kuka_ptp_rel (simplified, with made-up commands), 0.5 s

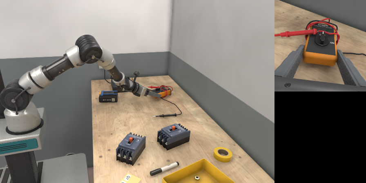R joints 6 55 33 96 17 -32 140, 750 236 36, 85 27 -46, 31 -95 0, 76. Torso joints 195. Camera 258 -973 617, 27 88 -40, 96 -29 0

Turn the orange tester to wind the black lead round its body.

PTP_REL {A1 -0.04, A2 0.18, A3 0.01, A4 -0.13, A5 0.00, A6 -0.05, A7 -0.07}
GRIP(65.8)
